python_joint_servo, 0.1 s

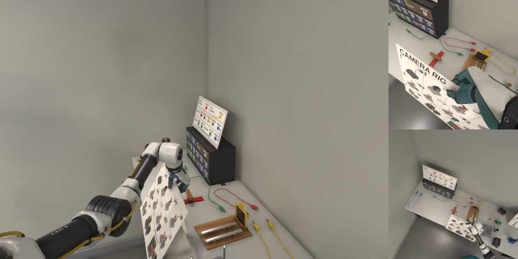R joints 65 0 41 2 -81 56, 710 -201 242, 3 52 -85, 67 -64 -37, 0, tips 19 42 124, 24 55 126, 4 51 125, -12 52 120, -27 51 109. Torso joints 457. Base. Camera -139 -572 824, 90 28 -33, 29 -96 -2
arm.servo_j([1.139, -0.002, 0.718, 0.027, -1.417, 0.970])
arm.gripper.move(0.000)
arm.move_thumb(0.019, 0.042, 0.124)
arm.move_index(0.024, 0.055, 0.126)
arm.move_middle(0.004, 0.051, 0.125)
arm.move_ring(-0.012, 0.052, 0.120)
arm.move_little(-0.027, 0.051, 0.109)
torso.move(0.457)
base.move(0.000, 0.000, 0.000)

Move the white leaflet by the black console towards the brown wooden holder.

arm.servo_j([1.164, 0.003, 0.645, 0.031, -1.372, 0.965])
arm.move_thumb(0.018, 0.070, 0.111)
arm.move_index(0.020, 0.038, 0.118)
arm.move_middle(0.005, 0.044, 0.121)
